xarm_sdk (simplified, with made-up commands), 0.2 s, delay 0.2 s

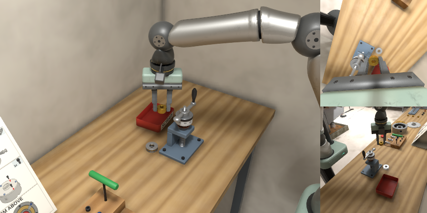R 577 99 197, -1 0 -100, 84 55 -1, 29. Camera 146 790 747, 44 -70 -56, -84 -55 2
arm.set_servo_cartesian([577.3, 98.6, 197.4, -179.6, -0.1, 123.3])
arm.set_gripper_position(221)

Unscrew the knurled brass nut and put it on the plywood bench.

arm.set_servo_cartesian([611.2, 162.3, 136.7, -179.9, 0.1, 94.1])
arm.set_gripper_position(0)
